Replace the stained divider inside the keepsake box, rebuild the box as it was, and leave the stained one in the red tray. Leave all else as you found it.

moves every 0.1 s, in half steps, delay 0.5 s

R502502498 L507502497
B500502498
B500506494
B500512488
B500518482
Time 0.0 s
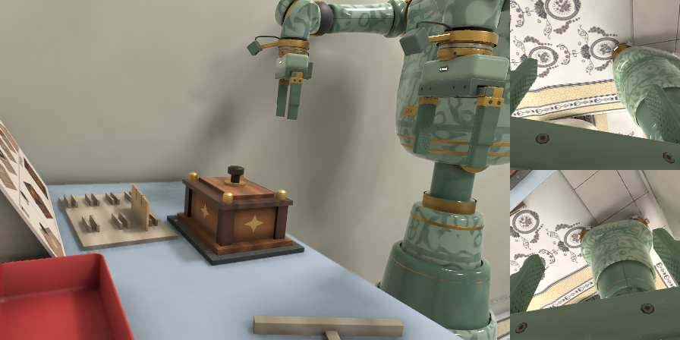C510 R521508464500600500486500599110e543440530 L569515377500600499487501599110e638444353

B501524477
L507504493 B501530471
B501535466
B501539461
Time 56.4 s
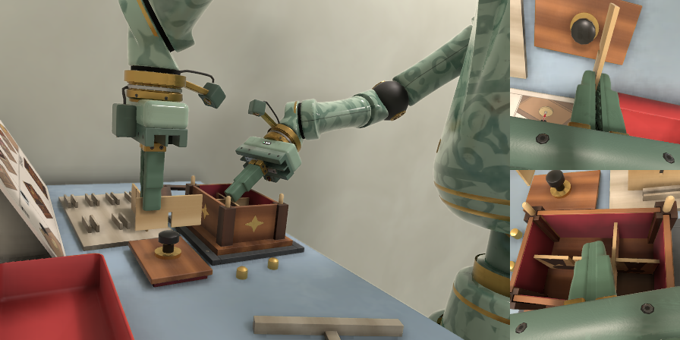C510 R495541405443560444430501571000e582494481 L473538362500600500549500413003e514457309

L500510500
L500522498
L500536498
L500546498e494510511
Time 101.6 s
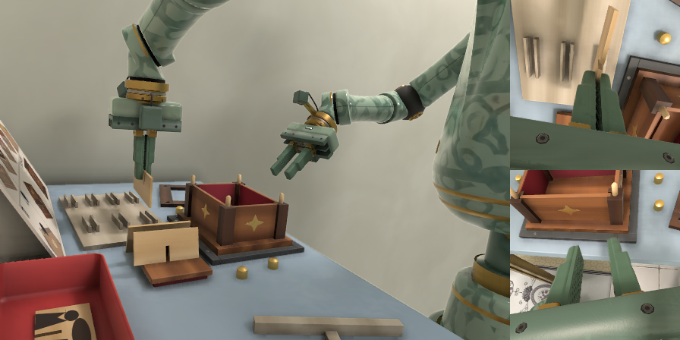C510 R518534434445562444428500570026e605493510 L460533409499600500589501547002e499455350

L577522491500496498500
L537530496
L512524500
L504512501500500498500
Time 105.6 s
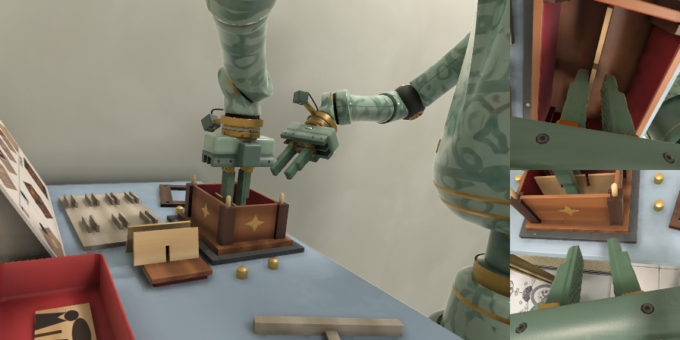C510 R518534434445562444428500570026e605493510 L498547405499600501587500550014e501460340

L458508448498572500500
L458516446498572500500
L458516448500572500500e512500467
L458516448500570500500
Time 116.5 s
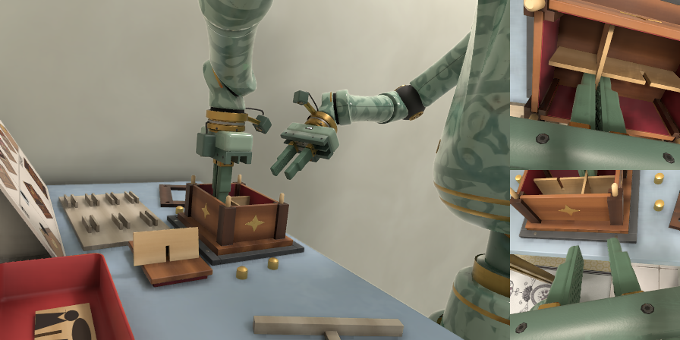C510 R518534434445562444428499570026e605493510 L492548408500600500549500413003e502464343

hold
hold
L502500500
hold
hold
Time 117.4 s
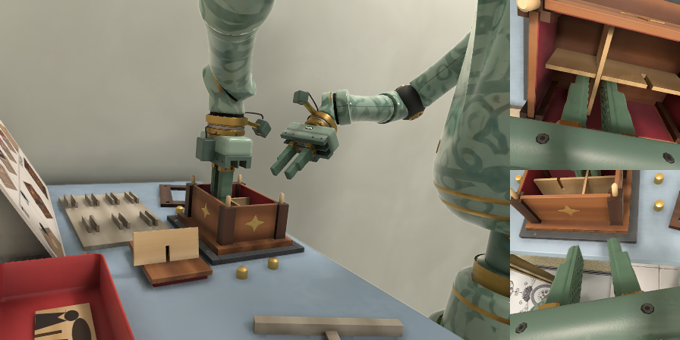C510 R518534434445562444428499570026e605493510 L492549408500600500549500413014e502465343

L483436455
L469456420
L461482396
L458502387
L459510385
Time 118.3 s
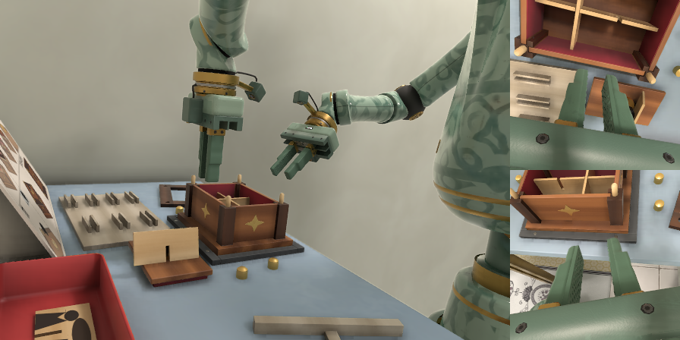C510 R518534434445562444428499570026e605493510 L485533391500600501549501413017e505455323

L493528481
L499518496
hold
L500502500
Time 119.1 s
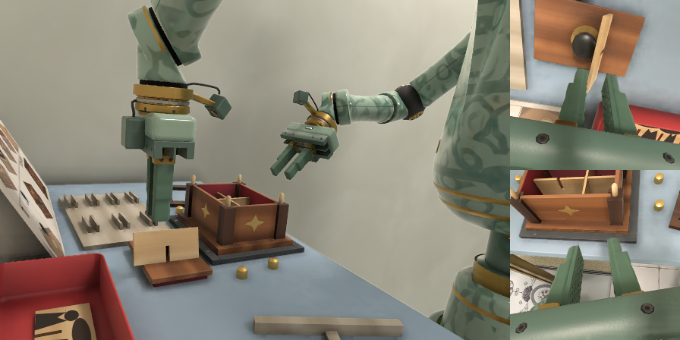C510 R518534434445562444428500570026e605493510 L475540365500600500548500412017e512455311

L500530500
L500538498
L505532493
L506520489
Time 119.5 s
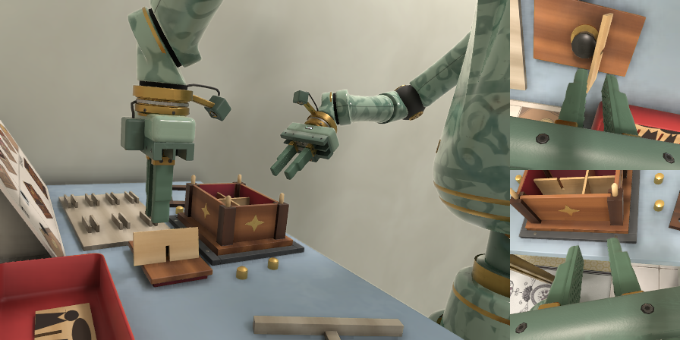C510 R518534434445562444428499570026e605493510 L475541365500600500548500413017e512455311

L506510491
hold
hold
L502502500500500500483
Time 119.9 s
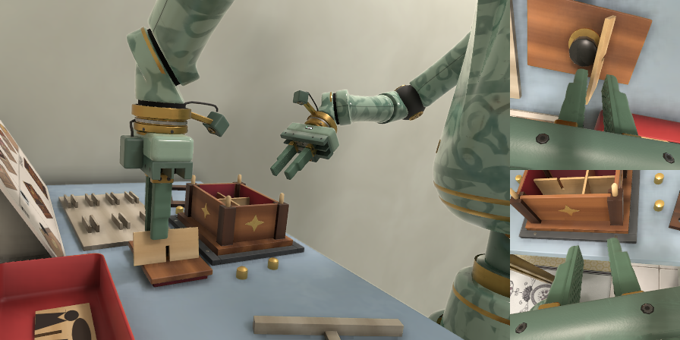C510 R518534434445562444428500570026e605493510 L475547364500600500548500412017e511458312

hold
hold
L500502500
hold
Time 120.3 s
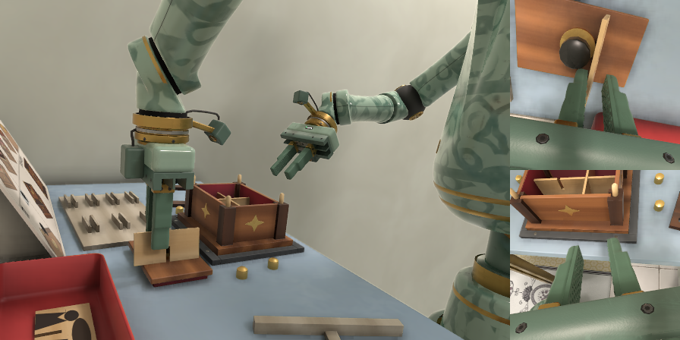C510 R518534434445562444428499570026e605493510 L476548363500600500548500413017e512458312

hold
L500490500
L500474500
L500450500
L504428503
L511410516
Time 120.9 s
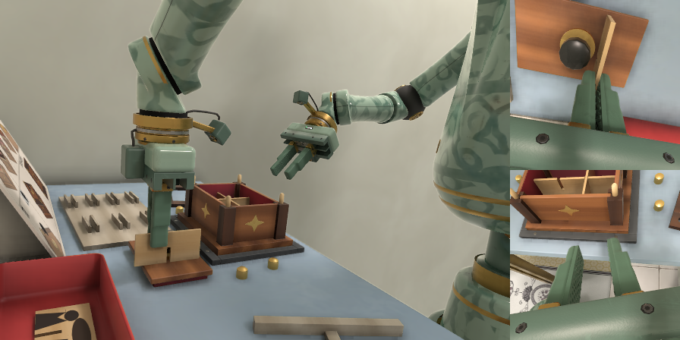C510 R518534434445562444428499570026e605493510 L476548363500600500548500413003e512458312

L524410537
L540440566
L554478588e470492544
L562510600e463502561
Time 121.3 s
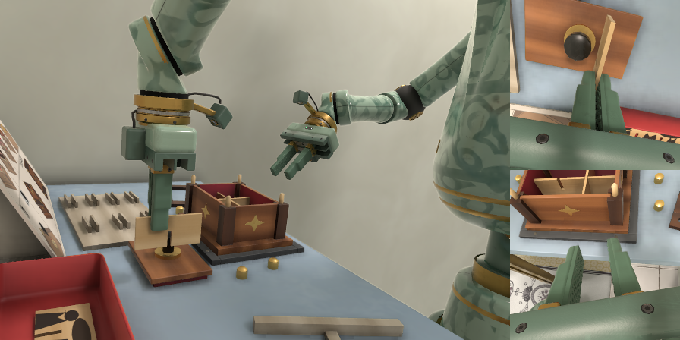C510 R518534434445562444428499570026e605493510 L476538364500600500549500413003e513454309

L560522599500498500500e464510569
L556526589e468512570
L548522575e476514561
L534516552e484510544
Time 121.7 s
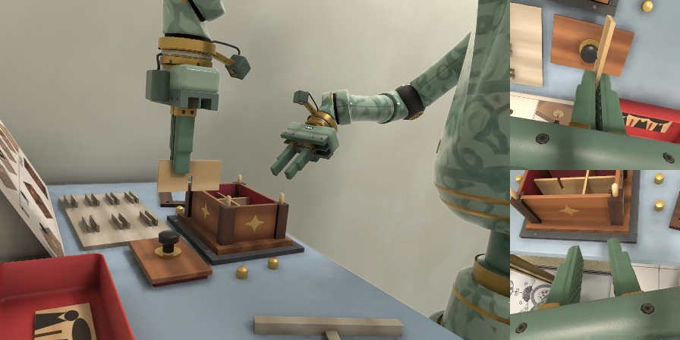C510 R518534434445562444428499570026e605493510 L483526376500600500549500413003e511451312

L521510532
L510504514
L503502505
hold
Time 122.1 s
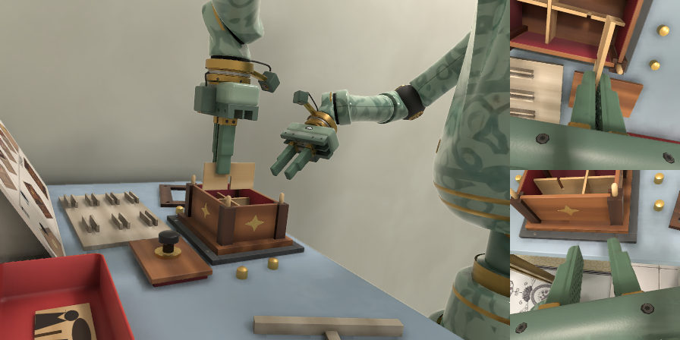C510 R518534434445562444428500570026e605493510 L495530394500600499549500413003e504453326

L500502500
L500504500
L500512500
L500524500
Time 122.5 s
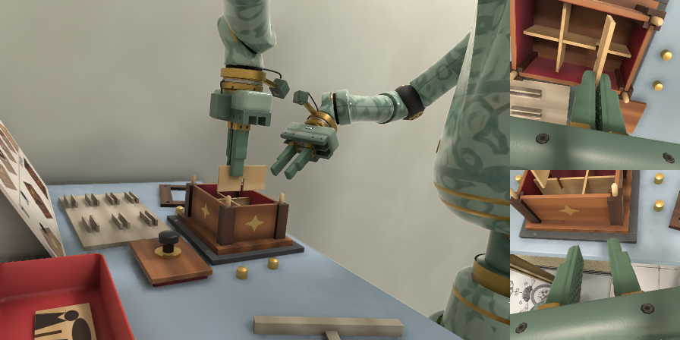C510 R518534434445562444428499570026e605493510 L497531399500600500549500413003e503454330

L502534500
L502540500
L500542500
L500542498
L500542500
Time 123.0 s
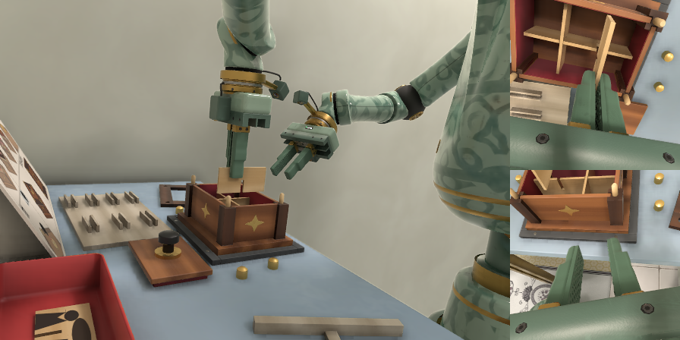C510 R518534434445562444428499570026e605493510 L497533399500600500549500413003e503455330

L500542500
L500540500
L500534500
L502522500
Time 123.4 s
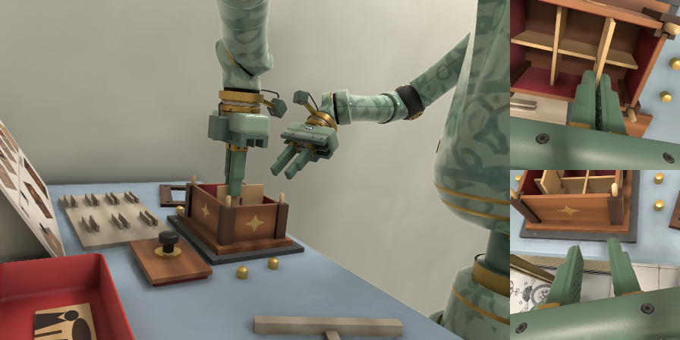C510 R518534434445562444428499570026e605493510 L497540399500600500549500413003e503459332

hold
hold
L500512498500500500511
hold
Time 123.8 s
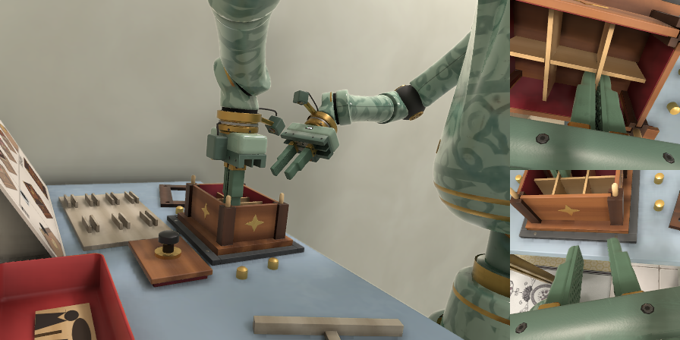C510 R518534434445562444428499570026e605493510 L497548399500600500549500413003e503463333

L500508500
hold
hold
hold
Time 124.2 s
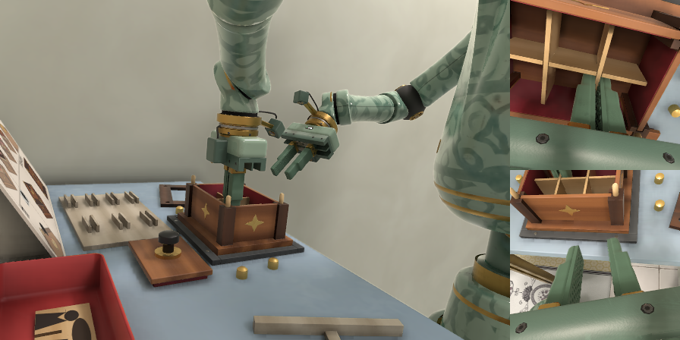C510 R518534434445562444428499570026e605493510 L497548399500600500549500413014e504464333

L500502500
hold
hold
L500490500
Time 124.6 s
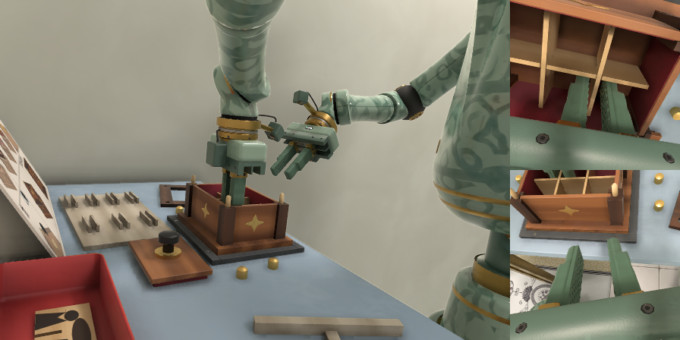C510 R518534434445562444428499570026e605493510 L497549399500600500549500413014e504464333

L500472500
L500444502500498500500
L498422510500496500500
L492414537500488500500
L482424570500478500540
L475456599500470500540
L470488615500464500532
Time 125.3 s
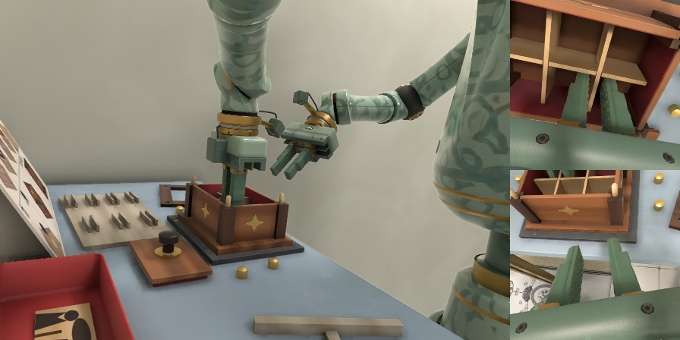C510 R518534434445562444428500570026e605493510 L497547399500600500549500413014e503463333

L469508621500462500500
L469516621500462500500
L473538613502464500500
L475560601502468500500
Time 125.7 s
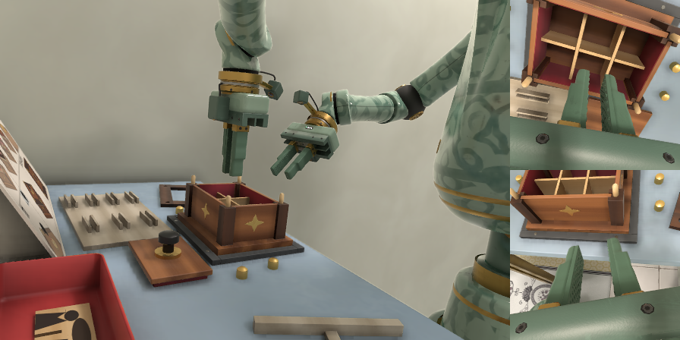C510 R518534434445562444428499570026e605493510 L495529409500600501559501419041e500454342

L482578572502478502500
L489584541502488502500e532544564
L495570517502494502500
L497548506
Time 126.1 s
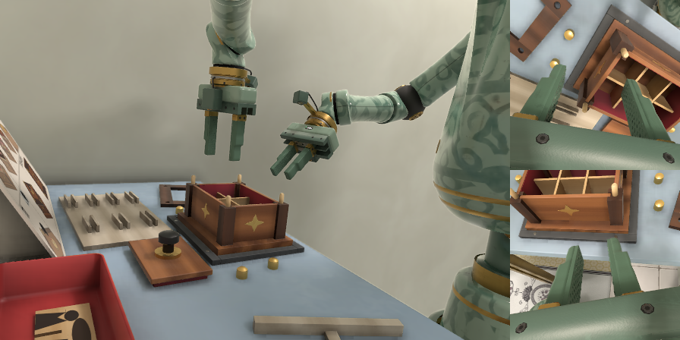C510 R518534434445562444428499570026e605493510 L489529430500600499576499435058e500456361

L500524500
L500510500
hold
hold
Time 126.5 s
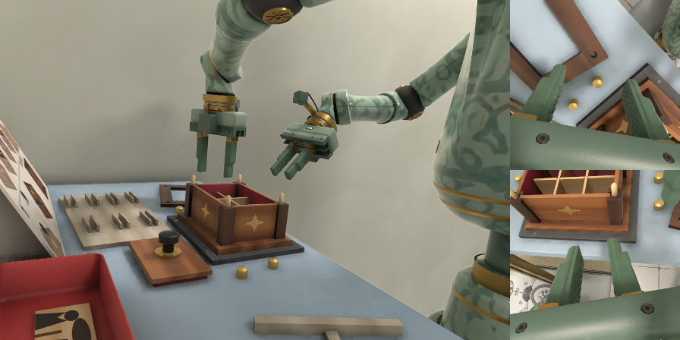C510 R518534434445562444428499570026e605493510 L485545446501600500586499449058e508466383

L500514498
L500524498
L500534500
L500538502
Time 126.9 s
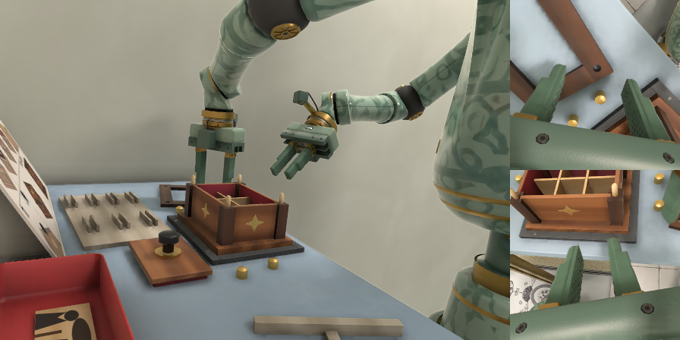C510 R518534434445562444428499570026e605493510 L485549447500600500586500450058e509468384

L500536500
L502528500
L500516498
hold
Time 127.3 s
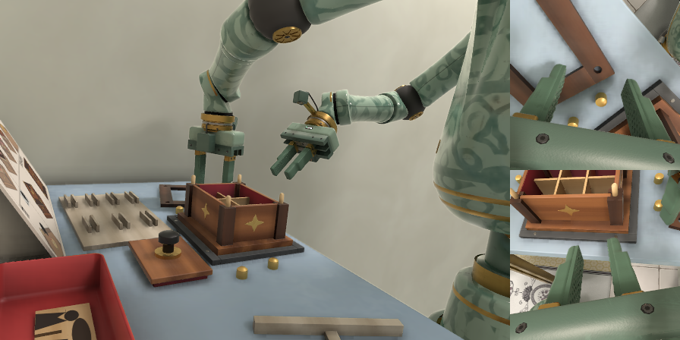C510 R518534434445562444428499570026e605493510 L485552446500600500586500449058e510470385

L500502500
L500502500500500500460
L500502500500500500460
L500502500500500500460
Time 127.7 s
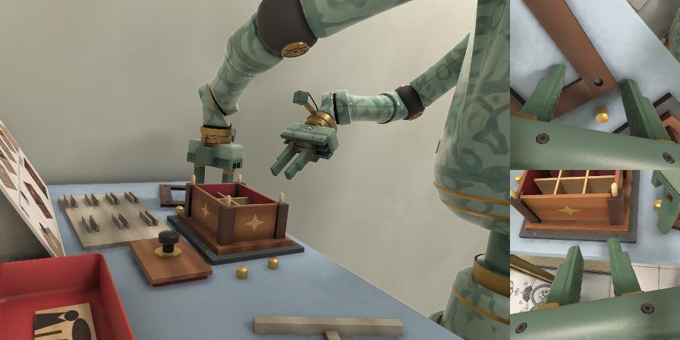C510 R518534434445562444428499570026e605493510 L485559447500600500586500450058e512474387

L500502500500500500490
L500502500500500500490
L500502500500500500490
hold
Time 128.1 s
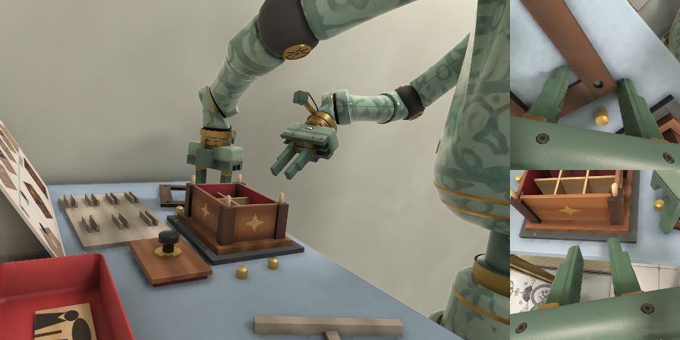C510 R518534434445562444428499570026e605493510 L485559446500600500586500450044e512474387

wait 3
L502490500
L502472498
L503442492
L509420481500498500500
L522406463500494500500e453430431
L536408441500492500500
L550426417500488498500
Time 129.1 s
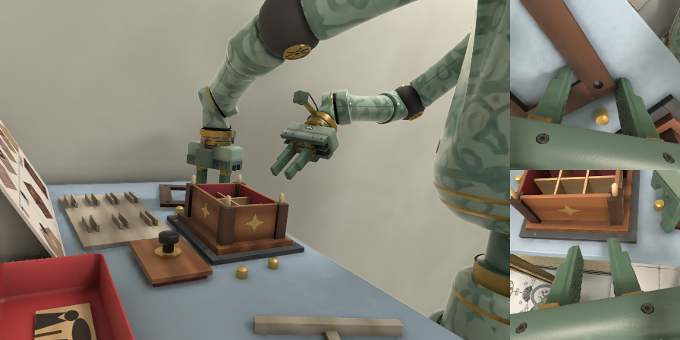C510 R518534434445562444428500570026e605493510 L485557447500600500586500450044e511472386

L561452401498486498500
L567476392498484498500
L569490390498484498500
L571496390498484498500
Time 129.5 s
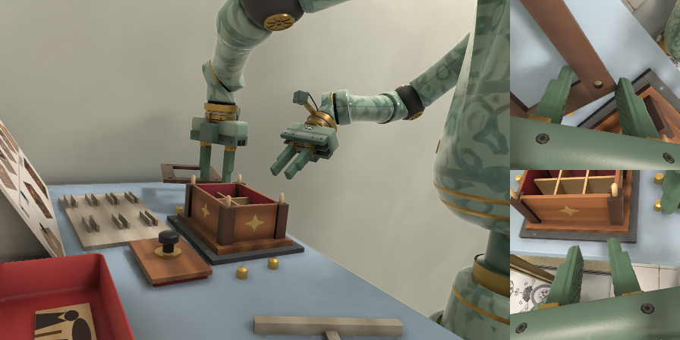C510 R518534434445562444428500570026e605493510 L488540442499600501588501452044e502460372

L569498392498484498500
L561506401498484498500
L550514417500486498500
L533524449
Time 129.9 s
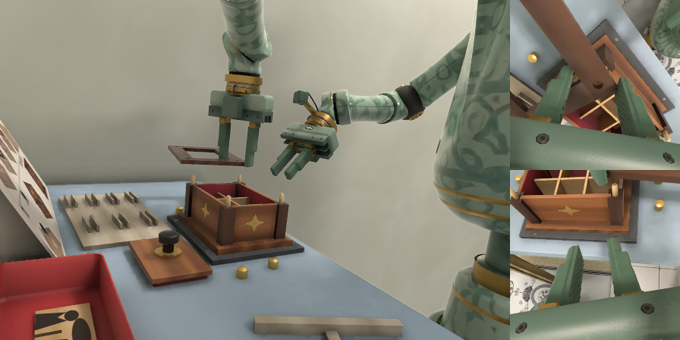C510 R518534434445562444428500570026e605493510 L500531422499600501592501461044e499453350

L516528476
L505520493498500500500
hold
hold
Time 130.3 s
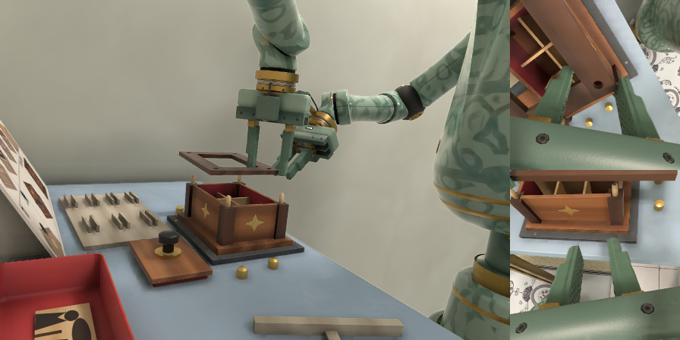C510 R518534434445562444428500570026e605493510 L512530403500600501596501470044e501452335

L502502500
hold
L500504502502500502500
L500504502503498507500
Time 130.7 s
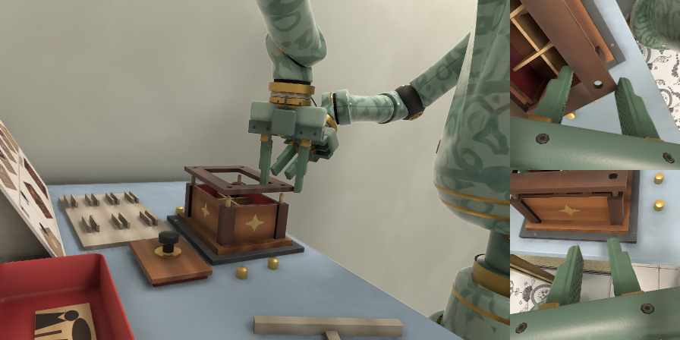C510 R518534434445562444428500570026e605493510 L516534396500600501596500474044e503454329

L500508500
L502512500
L500516500
L500516500
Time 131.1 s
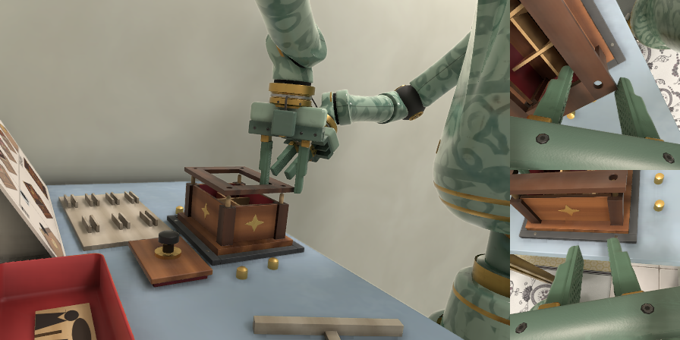C510 R518534434445562444428499570026e605493510 L516535396500600500596500474044e503454330

L500516500502500502500
L502516500
L502512500
hold
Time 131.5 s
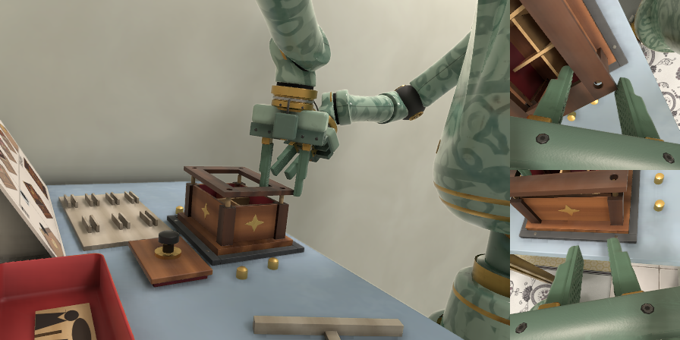C510 R518534434445562444428499570026e605493510 L516536396497600502597503474044e503455330

hold
hold
L500512500498502498500
L500520500499502496500
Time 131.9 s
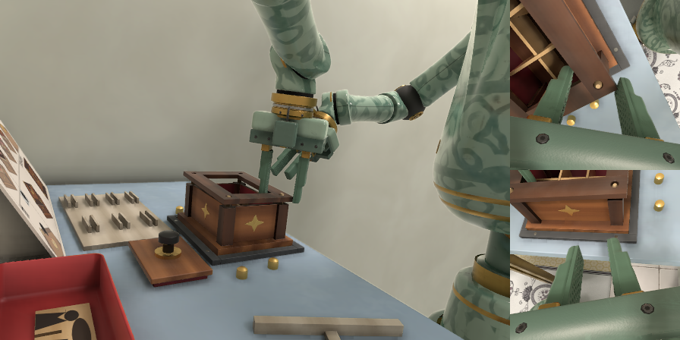C510 R518534434445562444428499570026e605493510 L516539396497600502597504475044e503457330

L502526500499500496500
L502532500499500496500
L502534498
L502532498
L502524498
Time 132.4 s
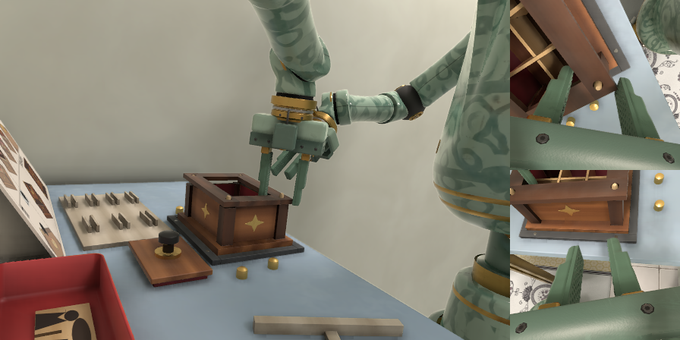C510 R518534434445562444428499570026e605493510 L516540396497600502597503474044e503457330

L502516498
L502508498
L502502500
hold
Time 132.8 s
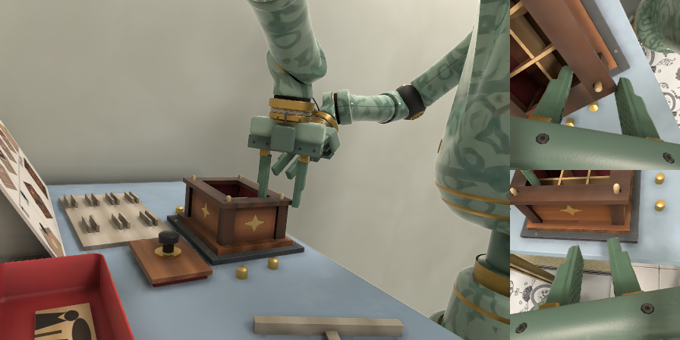C510 R518534434445562444428499570026e605493509 L516540396498600501597502474044e503458331

L502502500
hold
hold
L502502500498500498514
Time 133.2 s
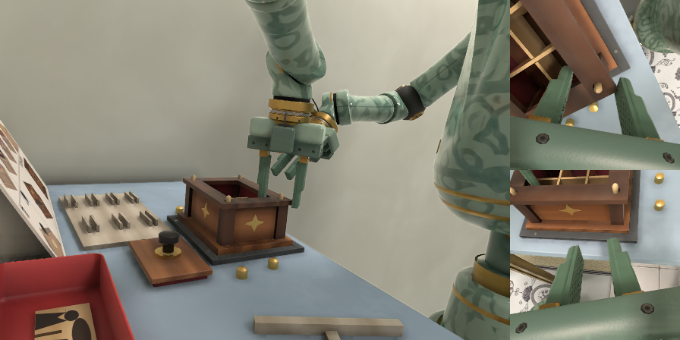C510 R518534434445562444428499570026e605493510 L516540396499600501597501474044e503458330

hold
hold
hold
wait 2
L500488500
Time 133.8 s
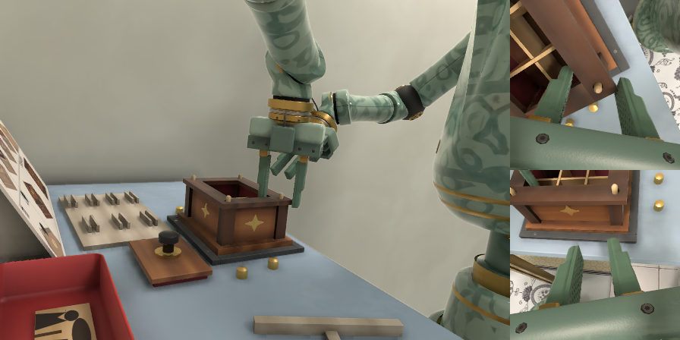C510 R518534434445562444428499570026e605493510 L516540396499600501597501475053e503458331

L500470498
L504440490500498500500e499456482
L506426475500492500469
L508466441500476500500
L504524405500460500500
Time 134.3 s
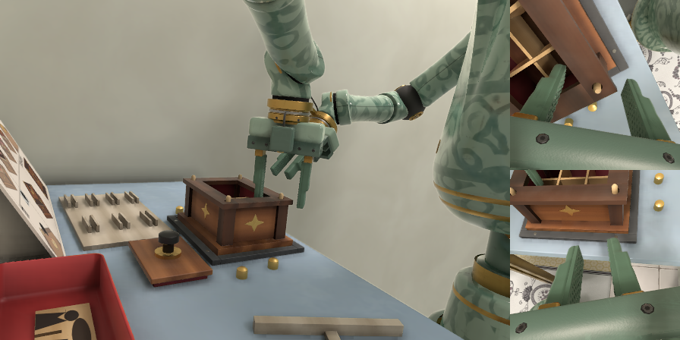C510 R518534434445562444428499570026e605493510 L516540396500600500597500474058e503457331

L482562391500450500500
L458570398500450498500
L442570421498456498500
L439564441498464500500
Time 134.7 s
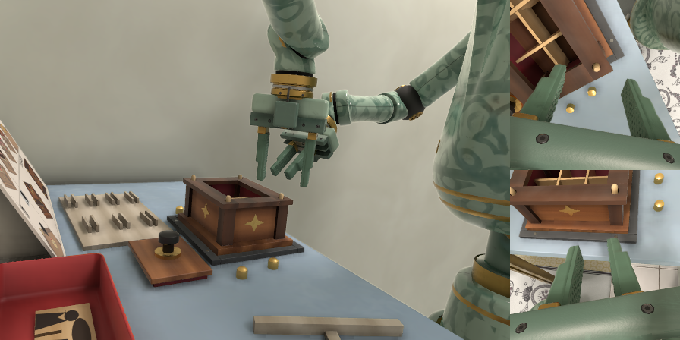C510 R518534434445561444428500570026e605493510 L517528393500600501598500478040e505450323

L457552468500478502500
L480540486
L496522497500498500500
L500508500
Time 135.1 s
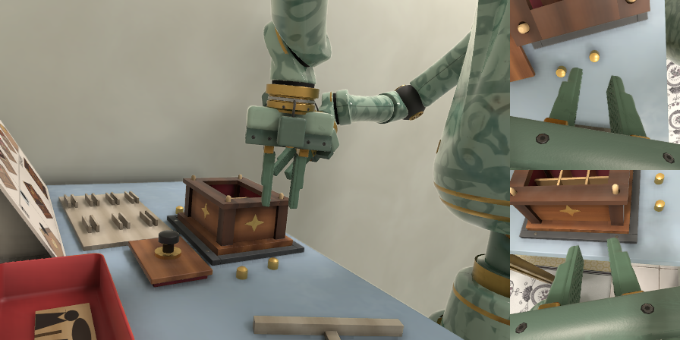C510 R518534434445562444428499570026e605493510 L511539372500600501599500512027e515453306

hold
hold
L502512500
L502520500
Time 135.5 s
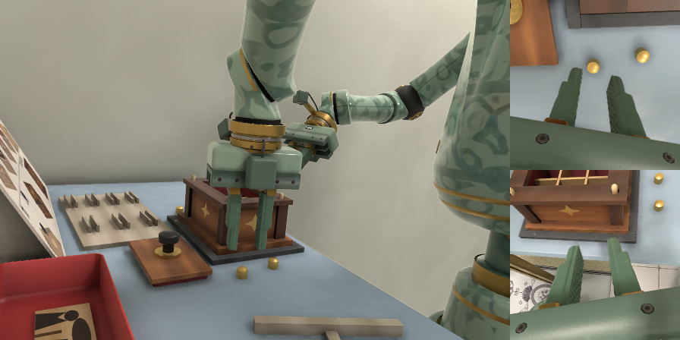C510 R518534434445562444428499570026e605493510 L504549366500600501597500525027e515455306

L500530500
L498532500
L500530500
L502524500
